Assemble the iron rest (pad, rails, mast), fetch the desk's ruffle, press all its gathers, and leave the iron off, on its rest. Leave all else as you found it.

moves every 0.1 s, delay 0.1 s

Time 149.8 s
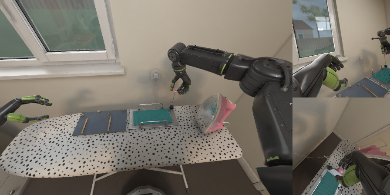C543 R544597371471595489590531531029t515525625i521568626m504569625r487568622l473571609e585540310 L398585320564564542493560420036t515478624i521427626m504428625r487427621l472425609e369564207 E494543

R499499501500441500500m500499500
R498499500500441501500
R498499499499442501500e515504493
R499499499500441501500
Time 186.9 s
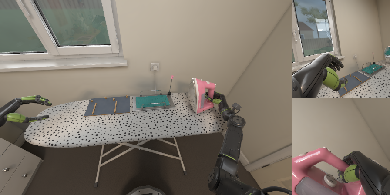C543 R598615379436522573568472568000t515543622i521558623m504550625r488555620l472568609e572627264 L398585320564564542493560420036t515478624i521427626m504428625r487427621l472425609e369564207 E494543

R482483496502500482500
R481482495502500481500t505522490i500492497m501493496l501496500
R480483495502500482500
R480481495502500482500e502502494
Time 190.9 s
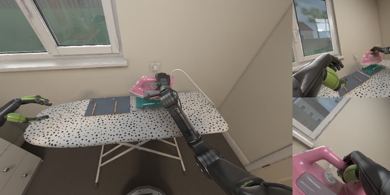C543 R518596390493562578495422562000t517542622i520557623m504548624r487554620l473562609e563620281 L398585320564564542493560420036t515478624i521427626m504428625r487427621l472425609e369564207 E494543

hold
hold
hold
hold
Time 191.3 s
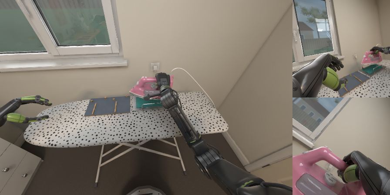C543 R518596390493562578495422562000t516543622i520557623m504548624r487554620l473562609e563620281 L398585320564564542493560420036t515478624i521427626m504428625r487427621l472425609e369564207 E494543

hold
hold
hold
hold
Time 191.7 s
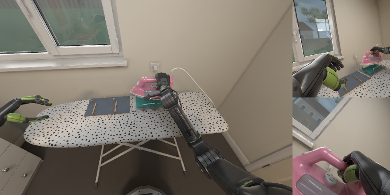C543 R518596390493562578495422562000t516543622i520557623m504548624r487554620l473562609e563620281 L398585320564564542493560420036t515478624i521427626m504428625r487427621l472425609e369564207 E494543

hold
hold
hold
Rt499520491i500493498l500498499
R501498499500499499500
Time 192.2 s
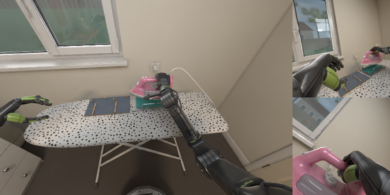C543 R518596390493562578495422562000t516543622i520557623m504548624r487554620l473562609e563620281 L398585320564564542493560420036t515478624i521427626m504428625r487427621l472425609e369564207 E494543

R501502500500496498500
R502506501500493498500
R503509501500492498500
R502511501499494498500
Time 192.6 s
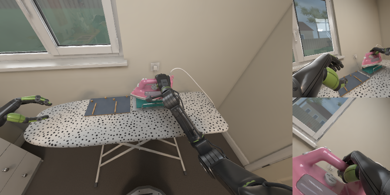C543 R519600391488562577487422561000t516543622i521557623m504548624r487554620l473562608e569619281 L398585320564564542493560420036t515478624i521427626m504428625r487427621l472425609e369564207 E494543

R501514499
R501514498
R501515497e497505493
R501513498e497504494
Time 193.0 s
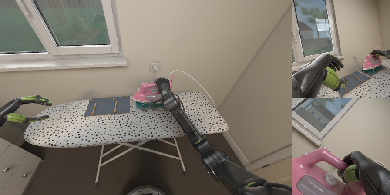C543 R519608392487563577485422561000t515543622i521557623m504548624r487554620l473562608e569620279 L398585320564564542493560420036t515478624i521427626m504428625r487427621l472425609e369564207 E494543

R501511498e497503495
R501508498e497503496
R501505498e497502497
R501503498500500500500e499501499
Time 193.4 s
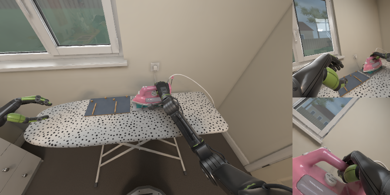C543 R519613392487563577485422561000t515543622i521557623m504548624r487554620l473562608e567622277 L398585320564564542493560420036t515478624i521427626m504428625r487427621l472425609e369564207 E494543

hold
hold
Rt499518493i500491497l499499500
hold
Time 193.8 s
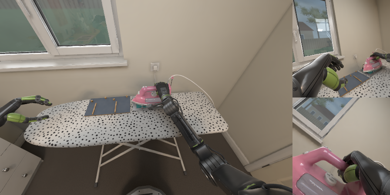C543 R519613392487563577485422561000t516544621i521558624m504549624r487554620l472562608e567622277 L398585320564564542493560420036t515478624i521427626m504428625r487427621l472425609e369564207 E494543

hold
R501500498t499510496i500494498m500497499l500499500
R502498498501500500500t500501499i500499500m500499500l501500500
R502496497t500498500i500502500m500502500r500502500l500502500
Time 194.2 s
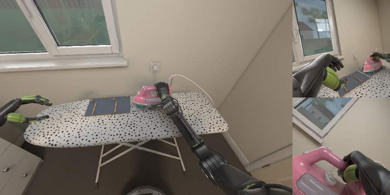C543 R519613392487563577485422561000t516544622i521559624m504549625r487554620l472562609e567622277 L398585320564564542493560420036t515478624i521427626m504428625r487427621l472425609e369564207 E494543

R502495496t500496500i500504500m500504500r500504500l499503500
R503495496t499491500i500510500m500514500r500510501l499508500
R503495497t500475501i500525501m499533501r500519501l501517501
R501496497501500500500t500460499i500535500m500539498r500527502l501529498
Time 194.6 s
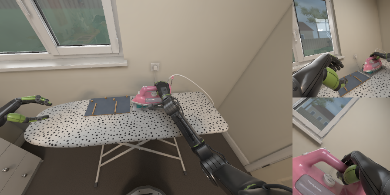C543 R519612392487562577485422560013t515534623i521566624m504558625r487561621l471568609e568622277 L399585320564564542493560420036t515478624i521427626m504428625r487427621l472425609e369564207 E494543

R500497497502500501500t500467500i500522501m501524500r500521501l501518500
R499498497502500502500t500485500i500506500m501510499r500515500l501507499
R498499497502500502500t502497500r500508499l500501500
R498499497503500501500t501498500i500496500
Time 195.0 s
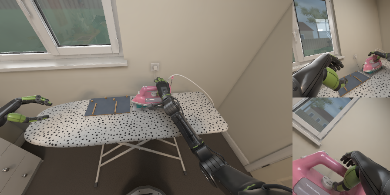C543 R518610391486559579486419558070t515505624i521591625m504589625r487587622l473590609e566623276 L398585321564564542493560420036t515478624i521427626m504428625r487427621l472425609e369563208 E494543

R498498497504500501500t501498500
R498498497504500502500
R498497497504500502500
R497496497504500502500t499500500
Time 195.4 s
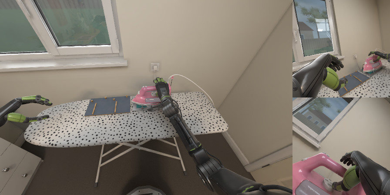C543 R517609390484554583488416553071t516503624i521589625m504590625r487590621l472592608e562625273 L399585321564564542493560420036t515478624i521427626m504428625r487427621l472425609e369564208 E494543

R498496498503500502500t499501500
R499498498502500501500
Rt500501500
hold
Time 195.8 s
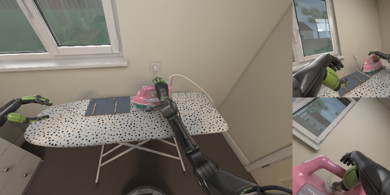C543 R516608390483551584489414550071t515503624i521589625m504590625r487590621l472592608e560626272 L399585320564564542493560420036t515478624i521427626m504428625r487427621l472425609e369563208 E494543

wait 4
R501499500
hold
hold
hold
R500501500500500501500
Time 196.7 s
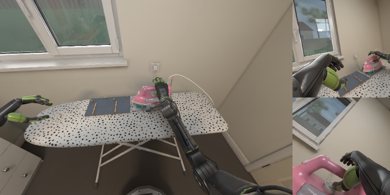C543 R516608390483551584489414550070t515504624i521589625m504590625r487590621l472592608e560626272 L399585320564564542493560420036t515478624i521427626m504428625r487427621l472425609e369563208 E494543

R500505500
R500507500
R501505500
R499504500
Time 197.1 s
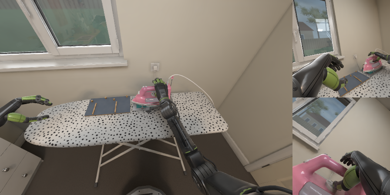C543 R515610390483551584490414550067t515507624i521589625m504590625r487590621l472592608e558626271 L399585321564564543493560420036t515478624i521427626m504428625r487427621l472425609e369564208 E494543

R496503502t500496500
R494503504t501495500
R494502506t501493500
R496502508t501492500
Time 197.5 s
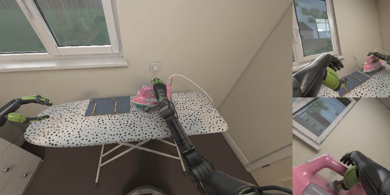C543 R513610392483551584490414550065t514509624i521589625m504590625r487590621l472592608e555626272 L399585321564564543493560420036t515478624i521427626m504428625r487427621l472425609e369563208 E494543

R499502509t501491500
R503503509t501491500
R506503508t501491499
R509504506t500491499
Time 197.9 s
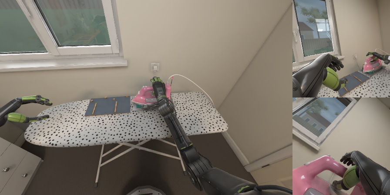C543 R513610395483551584490414550067t516507625i521589625m504590625r487590621l472592608e554625275 L399585321564564543493560421036t515478624i521427626m504428625r487427621l472425609e369564208 E494543

R511504504t500490499
R511503501t499489499
R511503497t497488499
R509503493
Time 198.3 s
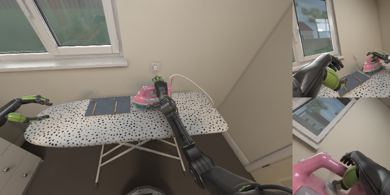C543 R517610396483551584490414550067t517508625i521589625m504590625r487590621l472592608e557624275 L399585321564564542493560420036t515478624i521427626m504428625r487427621l472425609e369563208 E494543

R507503491t497487498
R503504490t498486498
R500504490499500500500
R497504491t500486499
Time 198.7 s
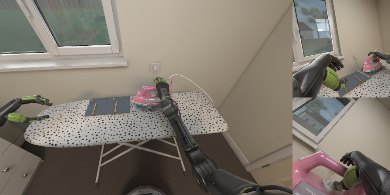C543 R518610393483551585490414550068t513506624i521589625m504590625r487590621l472592608e559625273 L399585321564564542493560420036t515478624i521427626m504428625r487427621l472425609e369563208 E494543

R494504493
R492504496t503486499
R491505499
R492505503t506488498
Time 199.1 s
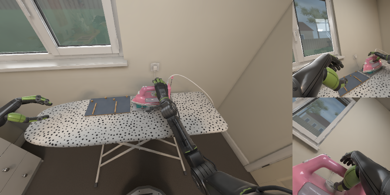C543 R514609391483551584490414550070t510505624i521589625m504590625r487590621l472592608e557626272 L398585321564564543493560421036t515478624i521427626m504428625r487427621l472425609e369564208 E494543

R493505507t507488498
R496505510t507489498
R499504510
R503504509t504491498
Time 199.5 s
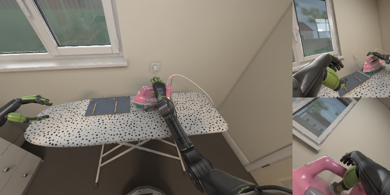C543 R512609393483551584490414550071t516504624i521589625m504590625r487590621l472592608e555626274 L399585321564564543493560421036t515478624i521427626m504428625r487427621l472425609e369564208 E494543

R506504508t503493499
R509504507t501495499
R511503505t499496499
R512503501t496495499
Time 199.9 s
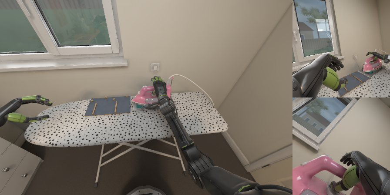C543 R514609396482552584490414551071t522503623i521589625m504590625r487590621l472592608e555624276 L399585321564564543493560421036t515478624i521427626m504428625r487427621l472425609e369563208 E494543

R511503497t495493499
R509502494t494493499
R507502491t493492499
R504503490t494493499
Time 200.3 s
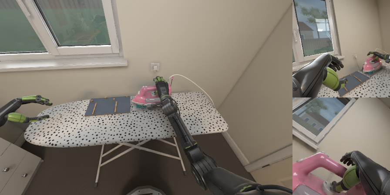C543 R517609395482551584491414550070t518504623i521589625m504590625r487590621l472592608e558625275 L399585321564564542493560420036t515478624i521427626m504428625r487427621l472425609e369563208 E494543

R501503490t495493499
R498503492t497492499
R494503493
R492503496
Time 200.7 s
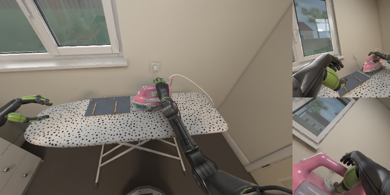C543 R517610391483551584490414550070t511505622i521589625m504590625r487590621l472592608e559626272 L399585321564564543493560420036t515478624i521427626m504428625r487427621l472425609e369563208 E494543

R491503499t502491499
R492503502t504491499
R494503505t506491499
R496503506t506491499
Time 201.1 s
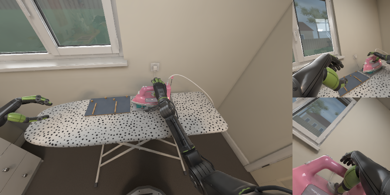C543 R513610391483551584490414550071t510503622i521589625m504590625r487590621l472592608e555626272 L398585321564564543493560421036t515478624i521427626m504428625r487427621l472425609e369564208 E494543

Rt506491499
Rt505491499
Rt505491499
Rt505491499
R501498500
